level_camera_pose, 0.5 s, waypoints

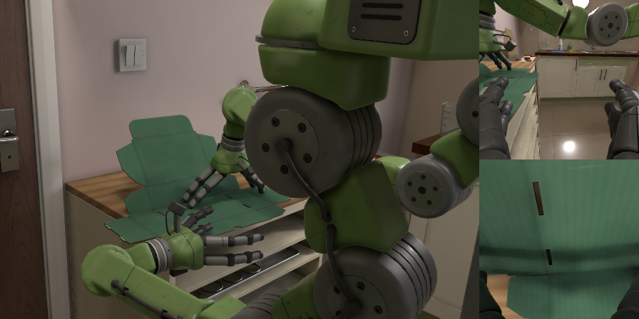R -17 458 1156, -11 98 17, -81 1 -59, 126, tips 19 -102 127, 18 107 125, -18 101 130, -18 -102 129. L 3 411 872, 76 -1 65, 65 0 -76, 126, tips 18 74 146, 18 -74 147, -18 -74 147, -18 74 146. Base. Camera 1327, 1 29 96, 100 -5 0
R496614539489598517419501441126t500500500i500500500m500500500r500500500 L501603468576499565565500424126t500500500i500500500m500500500r500500500 B500500500

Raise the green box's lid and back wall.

R496613538488598517420500440126t502503502i500489506m500501499 L503606469576500565565500424126t500499500
